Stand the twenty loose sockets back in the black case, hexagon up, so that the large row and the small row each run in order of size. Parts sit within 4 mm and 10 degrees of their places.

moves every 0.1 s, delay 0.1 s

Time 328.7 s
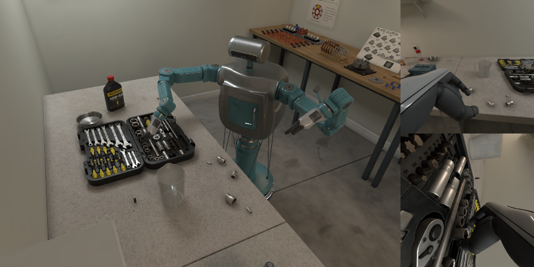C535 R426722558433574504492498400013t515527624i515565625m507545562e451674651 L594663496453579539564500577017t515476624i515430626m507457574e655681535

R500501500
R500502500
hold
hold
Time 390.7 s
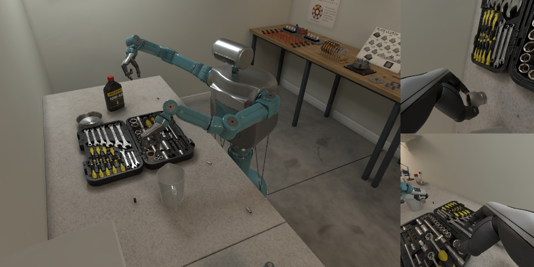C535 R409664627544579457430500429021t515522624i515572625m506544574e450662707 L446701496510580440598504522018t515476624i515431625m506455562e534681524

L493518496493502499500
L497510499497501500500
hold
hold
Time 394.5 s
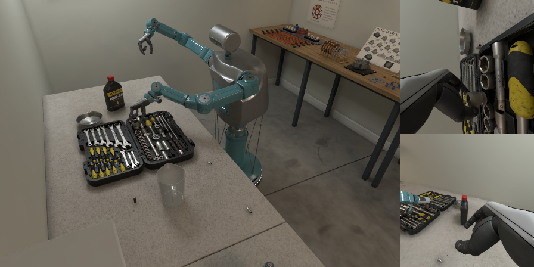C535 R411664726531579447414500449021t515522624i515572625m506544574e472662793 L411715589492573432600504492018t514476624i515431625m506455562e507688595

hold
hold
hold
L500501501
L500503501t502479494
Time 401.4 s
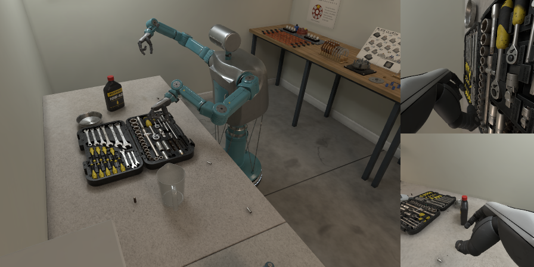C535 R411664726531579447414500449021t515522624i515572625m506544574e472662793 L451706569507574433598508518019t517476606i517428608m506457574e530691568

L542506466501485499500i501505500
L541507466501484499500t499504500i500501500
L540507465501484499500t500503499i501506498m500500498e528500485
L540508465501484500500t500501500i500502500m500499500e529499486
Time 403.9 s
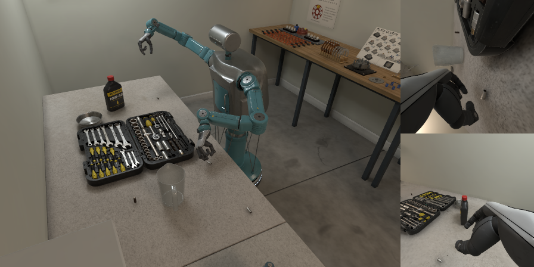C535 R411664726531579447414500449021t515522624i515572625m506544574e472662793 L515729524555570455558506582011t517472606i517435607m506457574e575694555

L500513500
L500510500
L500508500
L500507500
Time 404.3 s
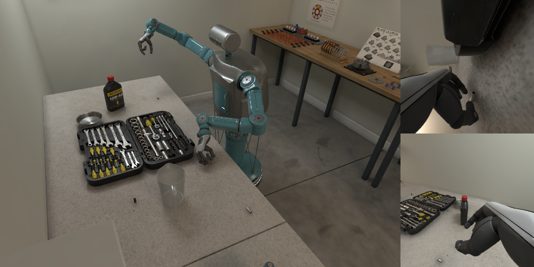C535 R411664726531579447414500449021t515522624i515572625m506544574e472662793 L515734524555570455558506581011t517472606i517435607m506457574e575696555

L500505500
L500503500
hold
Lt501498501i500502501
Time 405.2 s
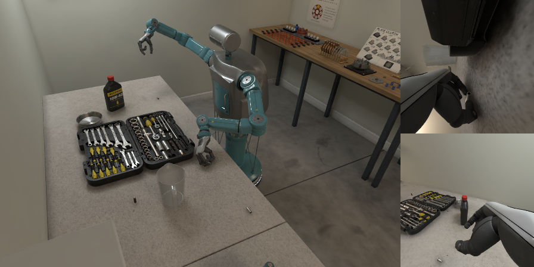C535 R411664726531579447414500449021t515522624i515572625m506544574e472662793 L515736524555571455558506581004t517468606i518440608m506457574e575696556

Lt501498500i500505500
Lt501497500i501505500
Lt501497500i501505499
Lt501500499i501502498m500500499
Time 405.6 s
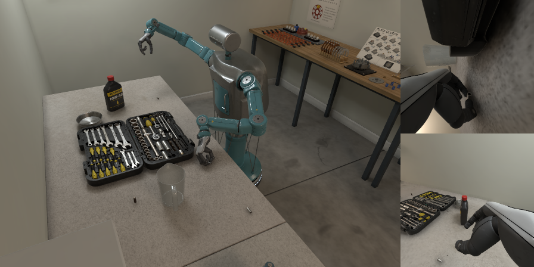C535 R411664726531579447414500449021t515522624i515572625m506544574e472662793 L515735524555571455558507581001t517466607i519444609m506457574e575696555

L501502500t501499499m500500497
Li500502498
Lt501498499i500503499m500500497
Lm500500497
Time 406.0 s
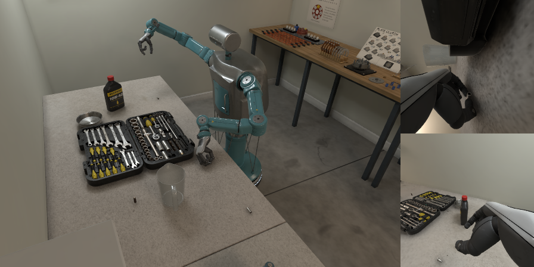C535 R411664726531579447414500449021t515522624i515572625m506544574e472662793 L515736524555571455558507581001t517466606i519443608m506457571e575696555

hold
hold
L500500500m500500498
L500498500
L500496499
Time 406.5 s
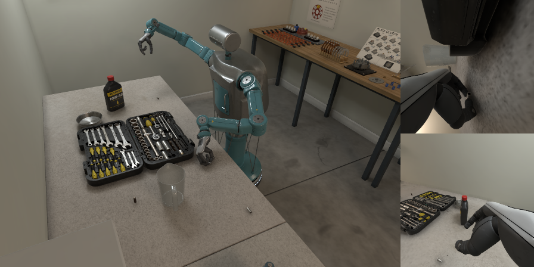C535 R411664726531579447414500449021t515522624i515572625m506544574e472662793 L515736524555571455558506581001t517466606i519444608m507456568e575696555

L500493499500500501500
L500490499
L499487499501501501500
L498483497502502503500t499499500e506488497
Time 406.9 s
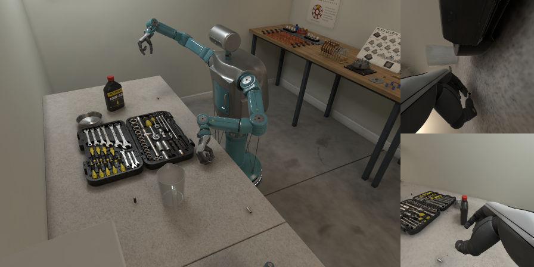C535 R411664726531579447414500449021t515522624i515572625m506544574e472662793 L515732523554571456558507581001t518466606i519444608m507457568e575695555

L497480495504503505500
L496484492507505509500
L494490489509507511500
L494496487510508512500
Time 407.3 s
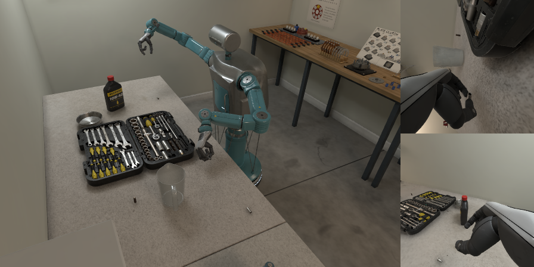C535 R411664726531579447414500449021t515522624i515572625m506544574e472662793 L513726521544579458562507578001t517466607i519444608m507457568e581689554

L494499487511508513500
L494500487511508513500
L493500486511508512500
L493500486512508511500
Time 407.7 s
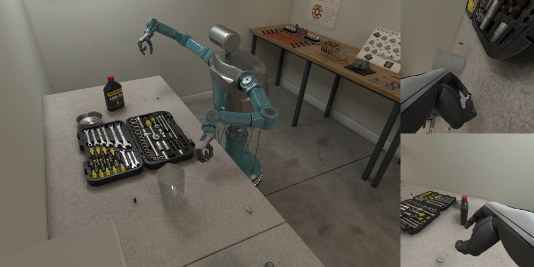C535 R411664726531579447414500449021t515522624i515572625m506544574e472662793 L510726516525591467569507572001t517466607i519444608m507457568e588685555

L493500486513508511500
L493500486513508511500
L494501486512508510500
L494501488513509510500
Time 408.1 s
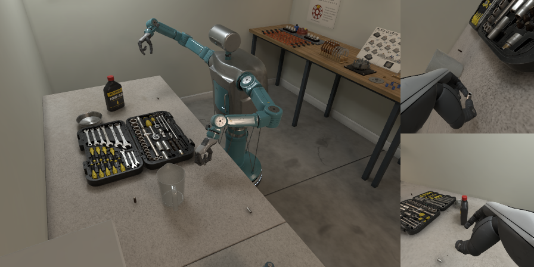C535 R411664726531579447414500449021t515522624i515572625m506544574e472662793 L506726510507598483576506564001t517466607i519444608m507457568e591683555

L495502490513509510500
L498502495513508509500
L501502500514508508500
L504501505514508508500
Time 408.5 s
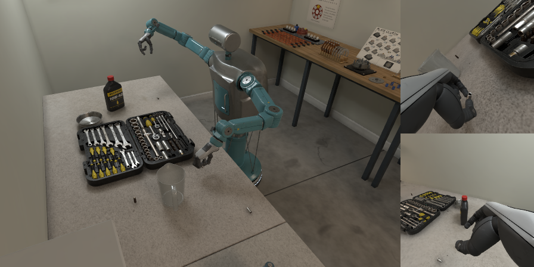C535 R411664726531579447414500449021t515522624i515572625m506544574e472662793 L504727508493600502583505555001t517466607i519444608m507457568e591684555

L506501509514508508500
L507502511515509507500t500498498
L507502512515509506500
L507502512515509506500
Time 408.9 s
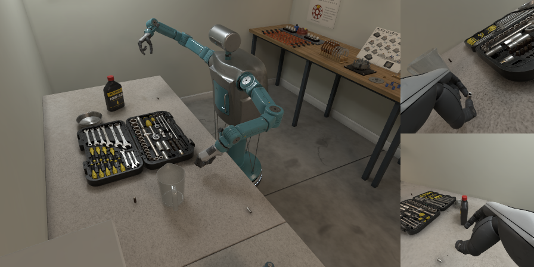C535 R411664726531579447414500449021t515522624i515572625m506544574e472662793 L506727512484596524589504546001t517466607i519444608m507457568e592684555

L507502512516509506500
L507503512516509505500
L507503513516509505500
L506503513516509504500
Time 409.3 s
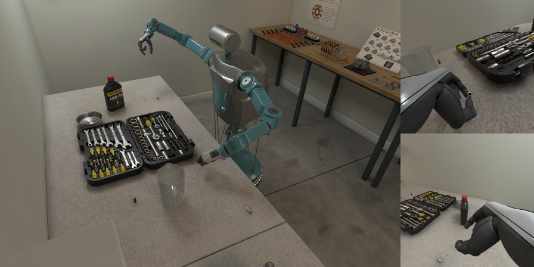C535 R411664726531579447414500449021t515522624i515572625m506544574e472662793 L509728518481586546594503535001t517466606i519444608m507457568e588687555

L506503512515508503500
L505504510513507503500
L505505508510506502500
L503507507508505501500
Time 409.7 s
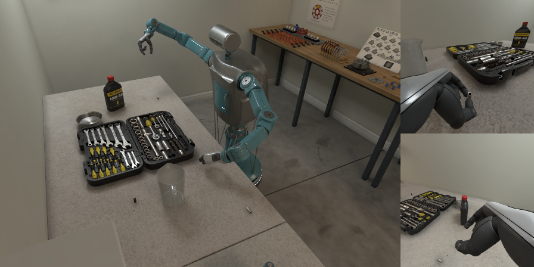C535 R411664726531579447414500449021t515522624i515572625m506544574e472662793 L511729524482574565597502524001t517466606i519444608m507457568e582692555

L502508506506504500500
L501509504505502500500
L501509502503502500500
L501508502502502500500
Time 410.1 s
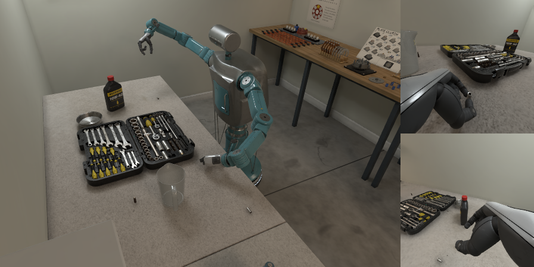C535 R411664726531579447414500449021t515522624i515572625m506544574e472662793 L512732526485568572598501520001t517466606i519444608m507457568e578695555

L501506501502501500500
L501505501
L500504501501500500500
hold
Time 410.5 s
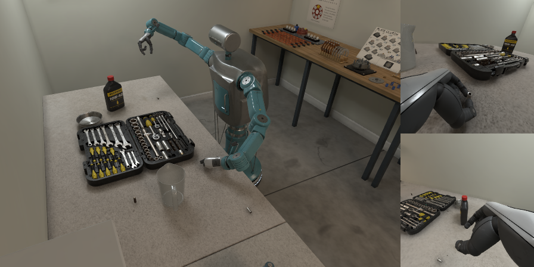C535 R411664726531579447414500449021t515522624i515572625m506544574e472662793 L513734527486566573598501519001t517466606i519444608m507457568e576696555

L500501500
hold
hold
Lt500499499i500502499
Li500501500
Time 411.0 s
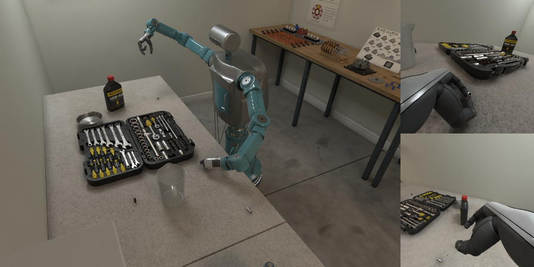C535 R411664726531579447414500449021t515522624i515572625m506544574e472662793 L513735527486566574598501518001t517466606i519444608m507457568e576696555

Lt500501500i500499500
Lt500502500
Lt500503500i500498499
Lt500503500i500497500
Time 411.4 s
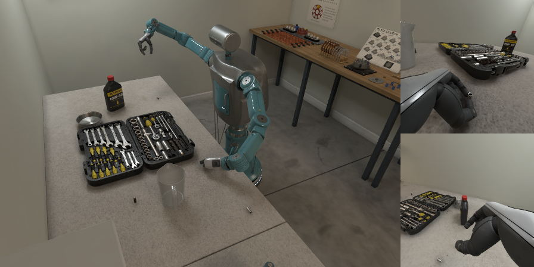C535 R411664726531579447414500449021t515522624i515572625m506544574e472662793 L513735527486566574598501518003t517468606i519443608m507457568e576696555

Lt500506501i499492500m500500502
Li499491500m500500504
Lt500503500m500500505
Lm500500504
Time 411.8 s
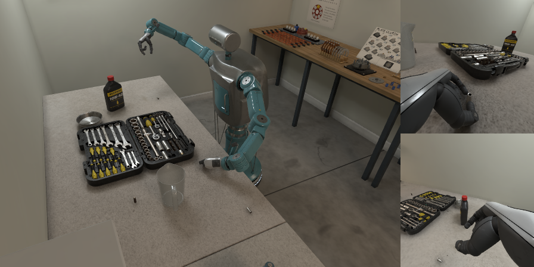C535 R411664726531579447414500449021t515522624i515572625m506544574e472662793 L513735527486566574598501518013t517473607i518434608m507457571e576696555

Lm500500503
hold
L500500500499501500500
L500500500496502501500
L500499500493503501500
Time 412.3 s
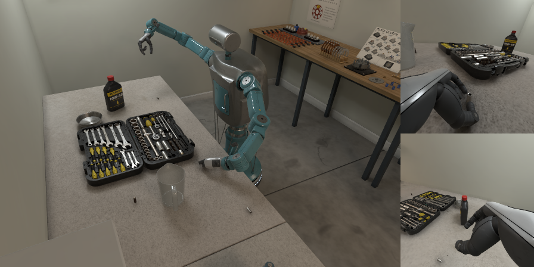C535 R411664726531579447414500449021t515522624i515572625m506544574e472662793 L513735527486567573598501518013t517473606i517433608m507457574e576696555

L500499500489504501500
L500499501486506501500e514490499
L500498501484507501500
L500498501483507502500
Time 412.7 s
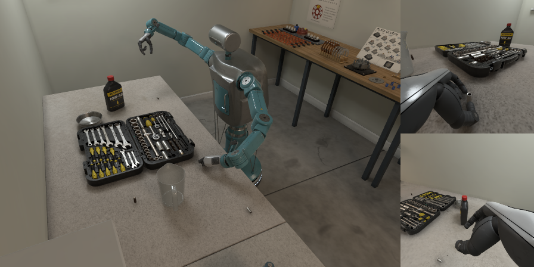C535 R411664726531579447414500449021t515522624i515572625m506544574e472662793 L513735526490578561599505510013t517473606i517433608m507457574e582692555

L500499501483507502500
L500498500483507502500
L499498500483507501500
L499498501482507501500
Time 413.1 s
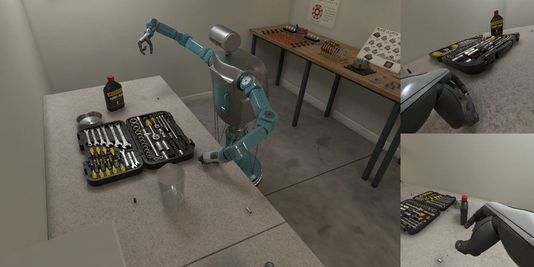C535 R411664726531579447414500449021t515522624i515572625m506544574e472662793 L513735526493591541600508498013t517473606i517433608m507457574e588689555

L500499501482508502500
L500499501483508502500
L500498501483507502500
L500498501483507501500
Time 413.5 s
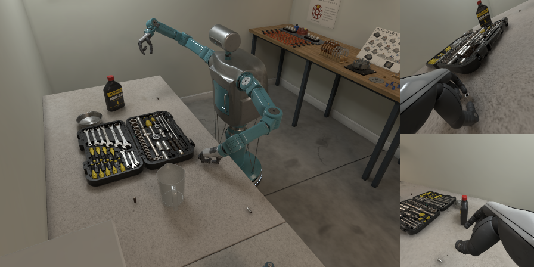C535 R411664726531579447414500449021t515522624i515572625m506544574e472662793 L513735525495598517599508485013t517473606i517433608m507457574e593685556

L500499501482507501500
L500500501483507502500
L500499501484507502500
L500498501485506501500
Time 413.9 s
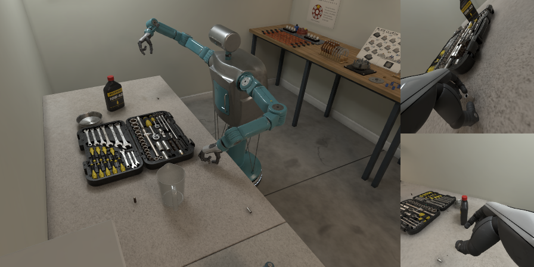C535 R411664726531579447414500449021t515522624i515572625m506544574e472662793 L513734525494599492596504474013t517473606i517433608m507457574e598680557

L500499501487505501500
L500500501491504501500
L500500500495502501500
hold
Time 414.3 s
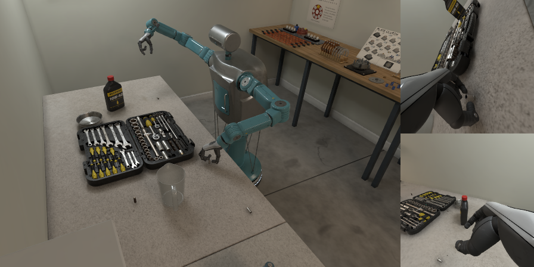C535 R411664726531579447414500449021t515522624i515572625m506544574e472662793 L513734524491597476594500467013t517473606i517433608m507457574e601677558

hold
L500500501
Lt500497500i500503500
L501500501t500495500i500505500
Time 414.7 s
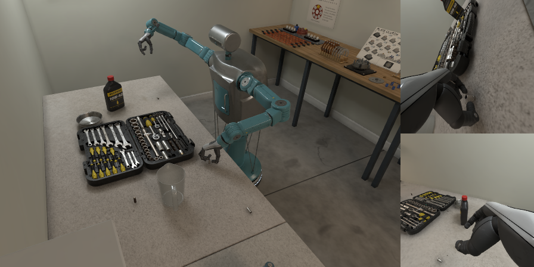C535 R411664726531579447414500449021t515522624i515572625m506544574e472662793 L512734525491597475594500467013t517473606i517433608m507457574e601676558

hold
Li500505500
Lt500498500i500505500
Li500505500
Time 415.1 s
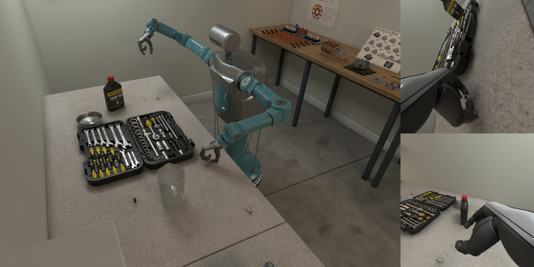C535 R411664726531579447414500449021t515522624i515572625m506544574e472662793 L513734525491597475594500467005t517468607i518439608m507457574e601676558

Lt500498500i500505500
Lt500497500i500505500
Lt500497500i500505500
Lt500501499i500501499
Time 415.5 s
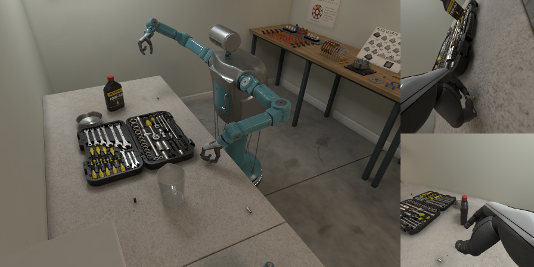C535 R411664726531579447414500449021t515522624i515572625m506544574e472662793 L513734525491597475594500467001t517466607i518444609m507457574e601676558

Lt501499498i501503497m500500498
Lt501498498m500500497
Lt501496498i501503498m500500497
Lt500497499m500500497
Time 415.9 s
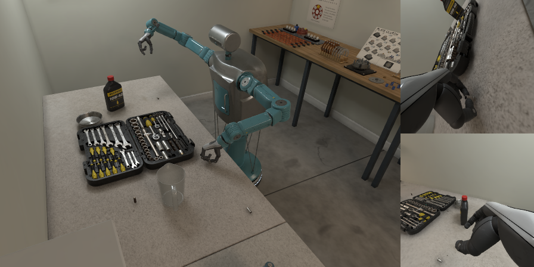C535 R411664726531579447414500449021t515522624i515572625m506544574e472662793 L513734525491597476594500467000t518466606i519444607m507457571e601676558

Li500503499m500500497
Lm500500497
Lm500500497
hold
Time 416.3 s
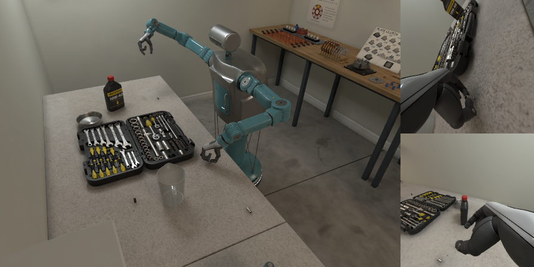C535 R411664726531579447414500449021t515522624i515572625m506544574e472662793 L513734525491597476594500467000t518465606i519444608m507457567e601676558

L500499500m500500497
L500498500
L499496500
L499494501500501499500
L499492501
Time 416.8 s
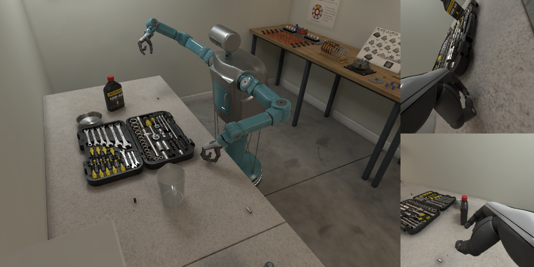C535 R411664726531579447414500449021t515522624i515572625m506544574e472662793 L513733525491597475594500467000t518465606i519444608m507457565e601676558

L499489501501500500500
L499484502
L498478503
L493472508502501500500
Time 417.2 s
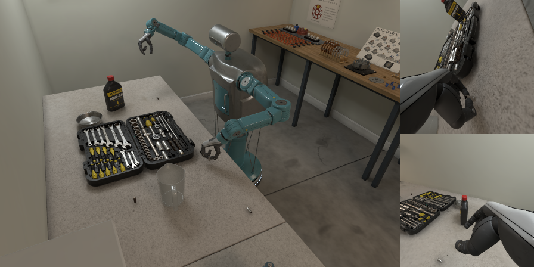C535 R411664726531579447414500449021t515522624i515572625m506544574e472662793 L512727525491597476594500466000t518465606i519444608m507457565e601676558

L485466516504502499500
L478467525506502499500
L473474532507502499500
L470483536508503499500e471517494
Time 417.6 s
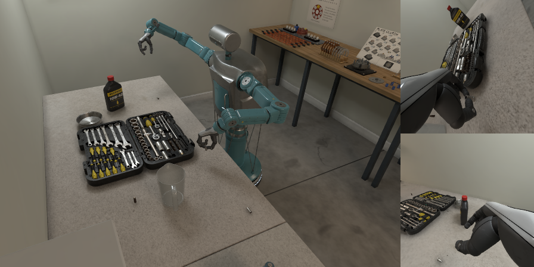C535 R411664726531579447414500449021t515522624i515572625m506544574e472662793 L505714534492598483593502464000t518465606i519444608m507457565e594681556

L469489539508504499500e469516495
L470493541507505499500e468513496
L471497542507507499500e467513498
L472498543506509499500e466513500
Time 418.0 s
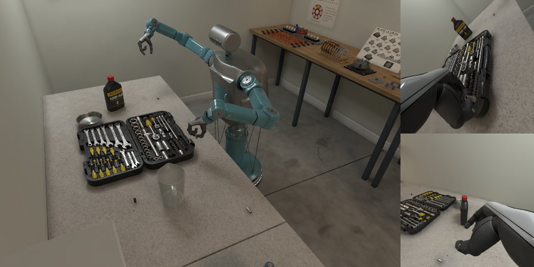C535 R411664726531579447414500449021t515522624i515572625m506544574e472662793 L492710550493600494591504459000t518465606i519444608m507457565e580687554

L474500545505511499500e465511501
L475503545504513498500
L475504545503515498500
L475504545503515498500
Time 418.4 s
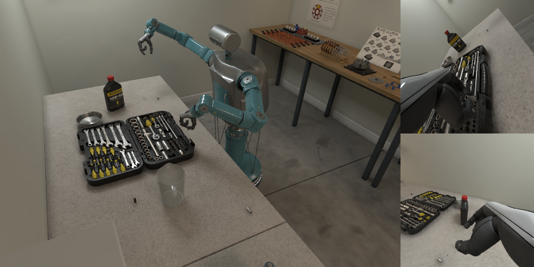C535 R411664726531579447414500449021t515522624i515572625m506544574e472662793 L481710569495600502583505444000t518465606i519444608m507457565e565692555

L475505545503515498500
L474506544503515497500
L473506544503515497500
L472506543504514496500
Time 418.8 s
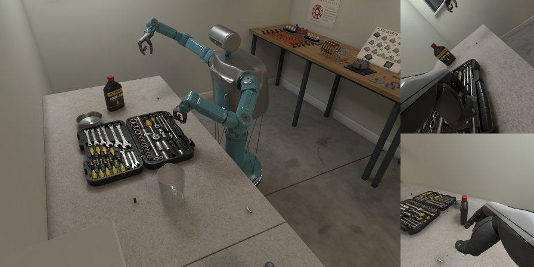C535 R411664726531579447414500449021t515522624i515572625m506544574e472662793 L470712588500600506569505427000t518465606i519444608m507457565e546695560

L470505542504513495500
L469505542504512494500e453495528
L469507541504511494500e455492531
L472509536503509495500
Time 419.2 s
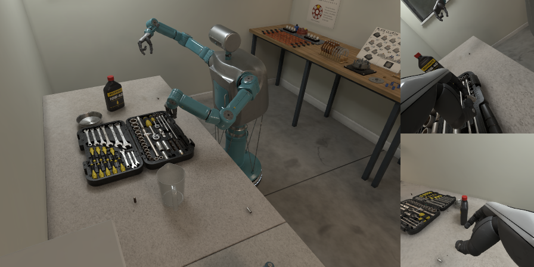C535 R411664726531579447414500449021t515522624i515572625m506544574e472662793 L458715606509599511554505416000t518465606i519444608m507457565e527694572

L478511528502507496500
L484512520502504497500t500497499i501504498m500499499
L489513513502503498500
L493513509501502499500
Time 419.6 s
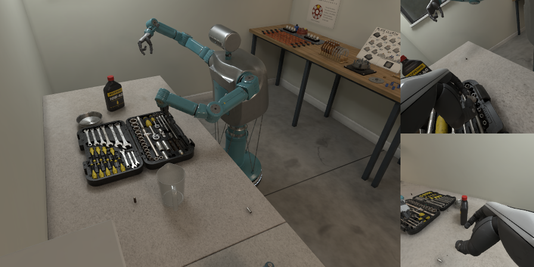C535 R411664726531579447414500449021t515522624i515572625m506544574e472662793 L450719617517598514546505412000t518466606i519445608m507456565e517693582

L495511506
L497507504500500500500
hold
L500501500
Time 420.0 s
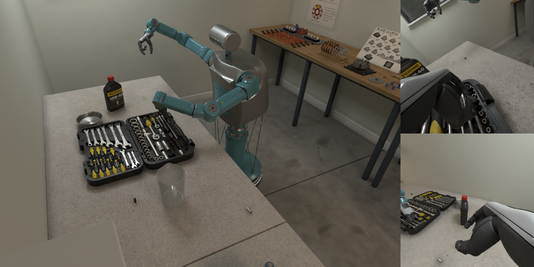C535 R411664726531579447414500449021t515522624i515572625m506544574e472662793 L448723619518597514545505411000t517466606i519445608m507456564e515694584

hold
hold
L499502500500500499500
L499504500
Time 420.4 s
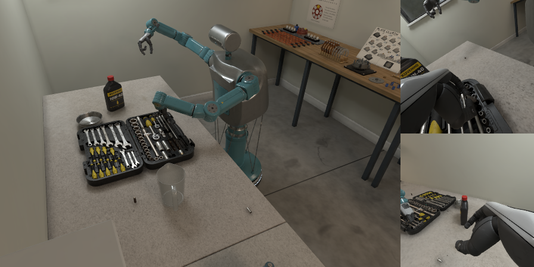C535 R411664726531579447414500449021t515522624i515572625m506544574e472662793 L448723619518597514545505411000t517466606i519445608m507456564e515694584

L501504501
L502505500
L501504500
L500504500
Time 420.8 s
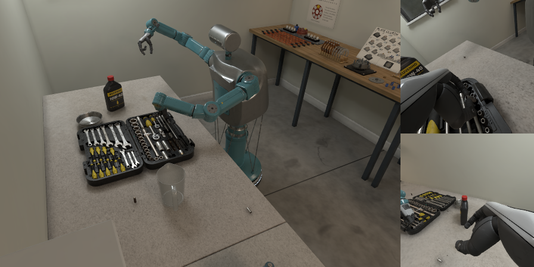C535 R411664726531579447414500449021t515522624i515572625m506544574e472662793 L448725619518597514545505411000t517466606i519445608m507456564e516695584

L499503500
L499502499
L498501499
L499501500499500502500
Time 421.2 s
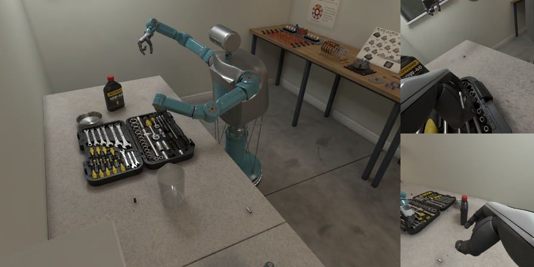C535 R411664726531579447414500449021t515522624i515572625m506544574e472662793 L448726619518597514545505411000t517466606i519445608m507456564e515696584

L500501500497500505500
L501501499496500508500
L501500500495500510500
L502499501495500512500
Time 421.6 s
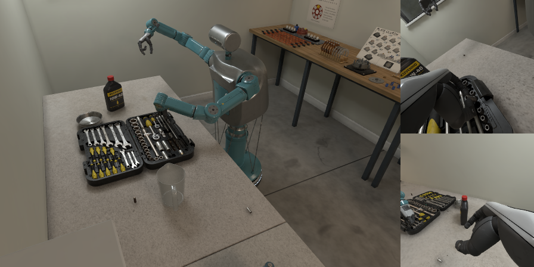C535 R411664726531579447414500449021t515522624i515572625m506544574e472662793 L447727619510599510545504411000t517466606i519445608m507456564e519698581

L503500501494500514500
L503500501493500516500
L503500502493500516500
L504500502494500514500
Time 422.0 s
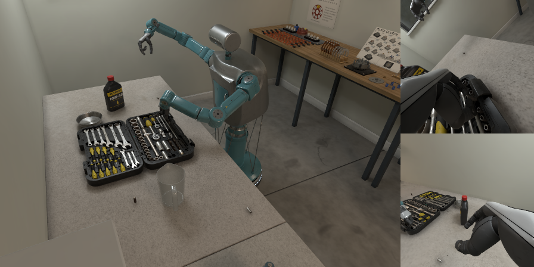C535 R411664726531579447414500449021t515522624i515572625m506544574e472662793 L447727619489599500544505410000t517466606i519445608m507456564e526701576

L504500501495501511500e513503489
L503500501497501507500
L502500501499500504500
hold
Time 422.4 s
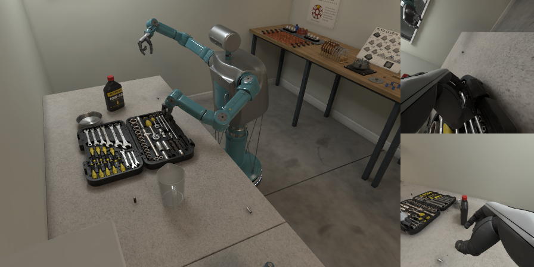C535 R411664726531579447414500449021t515522624i515572625m506544574e472662793 L448726620476597494543505410000t517466606i519445608m507456564e530702572

L500500500500500500500
hold
hold
Lt500498499i500502499
